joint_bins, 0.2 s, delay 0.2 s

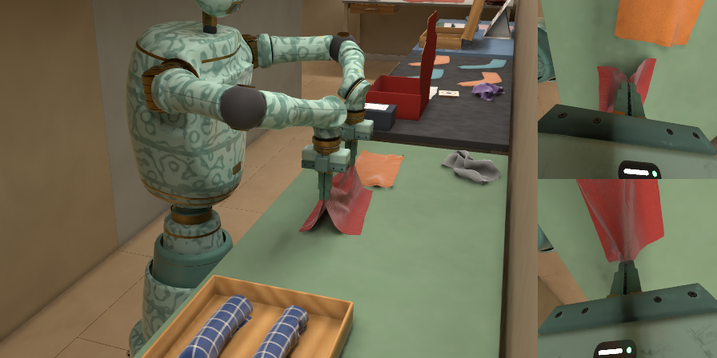R joints 105 36 -108 110 -117 90 -44, 456 -147 903, 0 0 -100, 100 0 0, 2. L joints 103 31 -104 106 117 -92 12, 461 111 904, 0 0 -100, 100 -2 0, 2. Torso joints 287. Base. Camera 805 -1503 1512, -32 87 -38, 94 34 0

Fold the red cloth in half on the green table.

133 123 130 114 135 133 116 3 132 127 131 115 138 121 119 4 128 128 128 128
